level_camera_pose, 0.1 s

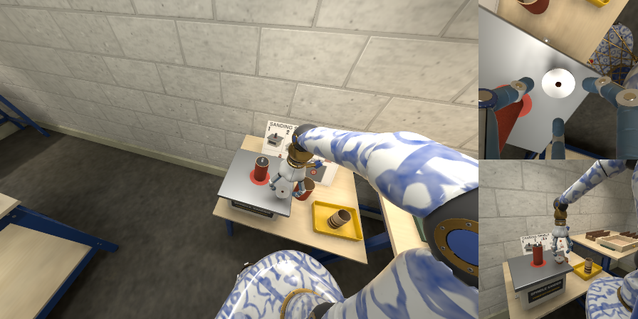R 178 544 312, 0 100 0, -33 0 -94, 72, tips 0 -44 146, 38 22 146, -38 22 147. Base. Camera 809, 0 78 63, 100 0 0
R545636328500600500467500406072t500500500i500500500m500500500 B500500500

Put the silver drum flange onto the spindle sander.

R545637328500600500467500406072i500501500
